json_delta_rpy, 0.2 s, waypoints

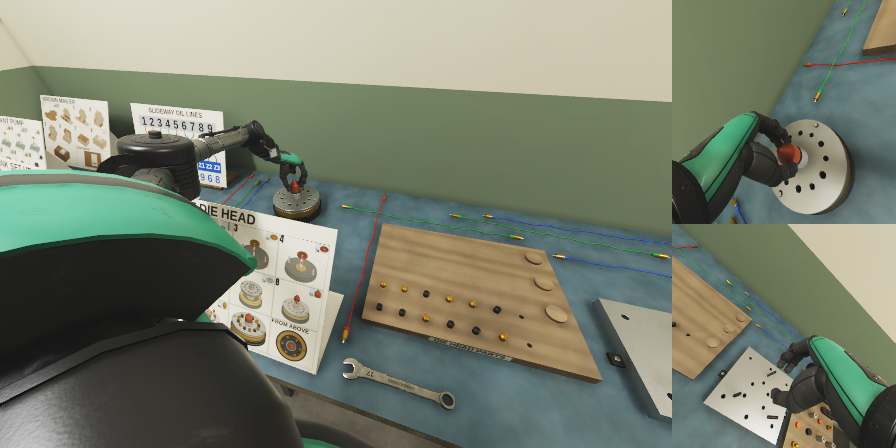R 601 -301 307, 1 0 -100, 87 50 1, 31, tips 15 23 124, 24 70 125, 6 70 125, -10 40 66, -21 39 60. L 489 656 104, 0 1 -100, -99 15 1, 28, tips 16 -26 125, 24 -69 125, 6 -69 125, -10 -43 56, -22 -41 51. Base. Head 43 40. Camera 71 59 558, 54 52 -66, 69 -73 -2

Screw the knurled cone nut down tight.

{"right": {"position": {"x": 0.3, "y": -0.4, "z": -0.4}, "thumb": {"thumb_x": 0.0, "thumb_y": 0.0, "thumb_z": -0.7}, "ring": {"ring_x": -0.1, "ring_y": 0.0, "ring_z": 0.0}, "little": {"little_x": 0.2, "little_y": 0.0, "little_z": 0.1}}, "left": {"position": {"x": 0.8, "y": -1.3, "z": 0.9}, "rotation": {"roll": 0.0, "pitch": 0.2, "yaw": 0.0}, "grip": 0.32, "thumb": {"thumb_x": 0.0, "thumb_y": -0.2, "thumb_z": -0.3}, "index": {"index_x": 0.0, "index_y": -2.5, "index_z": 0.0}, "middle": {"middle_x": 0.0, "middle_y": -2.6, "middle_z": 0.0}, "ring": {"ring_x": -0.4, "ring_y": 0.5, "ring_z": 0.2}, "little": {"little_x": 0.4, "little_y": 0.0, "little_z": -0.1}}}
